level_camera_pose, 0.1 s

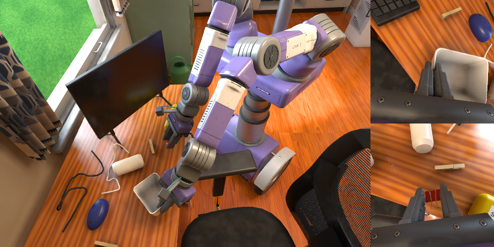R -105 674 482, -48 86 -19, -39 -1 92, 31. L -108 663 235, -50 82 -28, -64 -13 76, 6. Camera 742, -5 76 64, 100 6 0
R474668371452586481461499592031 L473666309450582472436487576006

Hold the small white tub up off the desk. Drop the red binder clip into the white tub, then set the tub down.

R473663369454585475447496585024 L472663312447582480448487584004
